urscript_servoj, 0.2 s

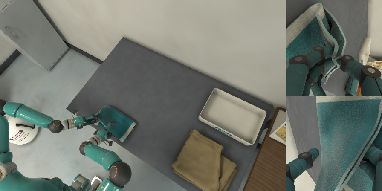R joints 125 37 -108 114 41 -78 -58, 563 -12 56, 77 -1 -64, -64 1 -77, 50, tips 0 -34 145, 12 33 147, -12 33 147. L joints 114 75 -99 131 -156 43 84, 550 88 110, 69 -45 -56, 45 -35 83, 0, tips 0 8 146, 12 -7 147, -12 -6 147. Torso joints 394. Base. Camera 499 -410 1170, 28 29 -92, 53 -84 -10
servoj([2.1893, 0.6520, -1.8802, 1.9975, 0.7107, -1.3556, -1.0151]) # right
rq_move(154) # right
set_thumb([0.000, -0.034, 0.145]) # right
set_index([0.012, 0.033, 0.147]) # right
set_middle([-0.012, 0.033, 0.147]) # right
servoj([1.9955, 1.3129, -1.7298, 2.2888, -2.7259, 0.7477, 1.4610]) # left
rq_move(255) # left
set_thumb([0.000, 0.008, 0.146]) # left
set_index([0.012, -0.007, 0.147]) # left
set_middle([-0.012, -0.006, 0.147]) # left
set_torso([0.394])
set_base([0.000, 0.000, 0.0000])

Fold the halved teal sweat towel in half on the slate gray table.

servoj([2.1895, 0.6833, -1.8873, 2.0237, 0.6988, -1.3520, -1.0150]) # right
rq_move(153) # right
servoj([1.9945, 1.3133, -1.7294, 2.2893, -2.7275, 0.7478, 1.4616]) # left
set_thumb([0.000, -0.025, 0.125]) # left
set_index([0.012, 0.019, 0.133]) # left
set_middle([-0.012, 0.020, 0.132]) # left
